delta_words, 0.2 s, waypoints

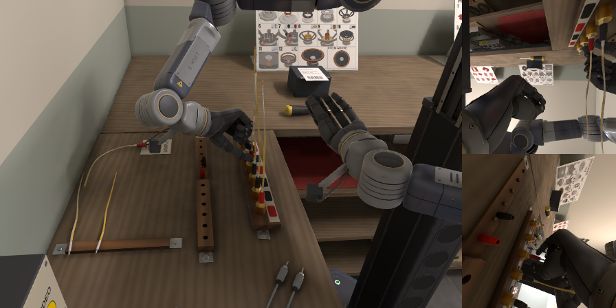R 54 426 643, 77 61 -19, 24 0 97, 8, tips 15 30 124, 15 64 126, 6 44 73, -10 40 66, -22 39 59. L 173 296 633, -46 -46 76, -39 -66 -64, 0, tips 15 -41 123, 22 -51 126, 4 -50 125, -12 -51 122, -27 -53 109. Base. Camera 493, 2 56 83, 100 -3 0

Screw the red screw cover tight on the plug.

R down 1 away 2 tipaway 0 open 1t499501500i500499500m500500501r500500499l500500500 L away 2 tipaway 0t501497500i499503499m500501500r500500500l500500500 B500500500
